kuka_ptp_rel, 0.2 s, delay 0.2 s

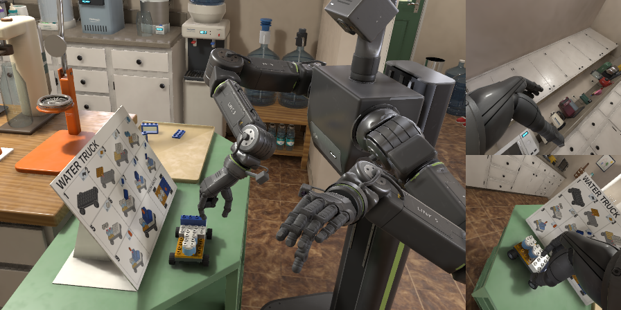R joints 102 -2 -105 101 62 -81 108, 446 126 113, 0 0 -100, 100 3 0, 23, tips 13 15 105, 13 64 106, 5 36 62, -8 34 56, -18 33 50. L joints -35 62 55 139 1 -68 63, 420 518 338, 66 56 -50, -38 -32 -87, 81, tips 13 10 103, 18 -89 104, 3 -90 105, -11 -90 102, -24 -88 86. Torso joints 718. Base. Camera 596 888 690, -21 -86 -47, -98 22 4

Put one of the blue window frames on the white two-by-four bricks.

R: PTP_REL {A1 3.09, A2 2.07, A3 -0.95, A4 2.64, A5 2.02, A6 1.46, A7 0.53}
R: GRIP(29.2)
R: SET_thumb({thumb_x -0.3, thumb_y -7.1, thumb_z 0.1})
R: SET_index({index_x 0.0, index_y 6.1, index_z 0.0})
L: PTP_REL {A1 0.04, A2 0.09, A3 0.09, A4 0.10, A5 0.11, A6 -0.17, A7 -0.06}
